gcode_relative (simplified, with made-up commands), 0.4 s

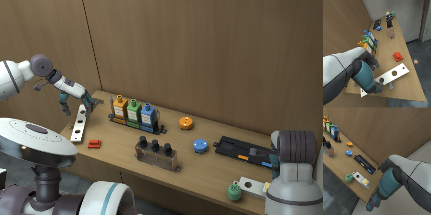R 358 -645 281, 1 0 -100, 100 0 1, 119, tips 21 -14 152, 30 130 154, 6 130 155. L 698 153 81, -9 2 -100, -18 98 3, 60, tips 21 -18 153, 34 -98 155, 9 -98 155. Camera -487 -535 1301, 70 19 -68, 20 -98 -7

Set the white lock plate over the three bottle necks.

T2 G91 G1 X0.2 Y-0.1 Z-16.9 A0.0 B0.0 C0.0 S59.3
